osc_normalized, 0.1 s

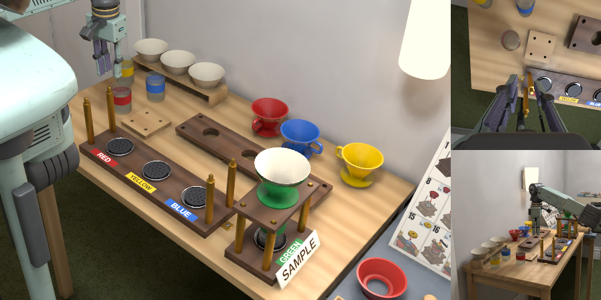R 567 200 198, 0 0 -100, 19 -98 0, 31. Base. Camera -180 -765 906, 62 48 -62, 65 -76 6

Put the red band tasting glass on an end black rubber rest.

[0.090, 0.069, -0.088, 0.000, 0.002, 0.112, -0.19, 0.000, 0.000, 0.000]
